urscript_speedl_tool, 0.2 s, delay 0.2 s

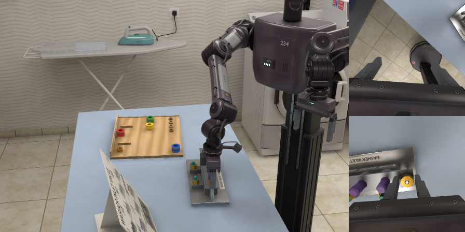R 122 915 1417, 0 100 0, -1 0 -100, 34. L 431 665 1315, 0 100 0, -67 0 74, 110. Base. Camera 1861, -1 42 91, 100 2 0

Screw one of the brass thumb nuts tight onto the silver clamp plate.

speedl(in_tool([0.000, 0.000, 0.000, 0.00, 0.00, 0.00]), a=5) # right
rq_move(218) # right
speedl(in_tool([0.000, 0.000, 0.000, 0.00, 0.00, 0.00]), a=5) # left
rq_move(0) # left
set_base([0.000, 0.000, 0.00])
